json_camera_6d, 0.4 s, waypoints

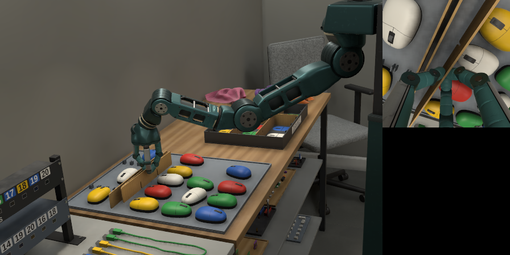R -137 134 1594, 7 94 33, 90 8 -43, 0, tips 0 -10 153, 6 4 151, -6 3 152. Base. Camera 701, -7 -94 -32
{"arm": {"position": [-0.137, 0.134, 1.594], "rotation": [0.430, -0.325, 0.843, 0.900, 0.082, -0.427], "gripper": 0.000, "thumb": [0.000, -0.010, 0.153], "index": [0.006, 0.004, 0.151], "middle": [-0.006, 0.003, 0.152]}, "base": [0.000, 0.000, 0.000]}

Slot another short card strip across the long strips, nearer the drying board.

{"arm": {"position": [-0.141, 0.081, 1.575], "rotation": [0.430, -0.324, 0.843, 0.900, 0.083, -0.427], "gripper": 0.018, "thumb": [0.000, 0.012, 0.139], "index": [-0.015, -0.012, 0.134], "middle": [0.015, -0.012, 0.135]}, "base": [0.000, 0.000, 0.000]}
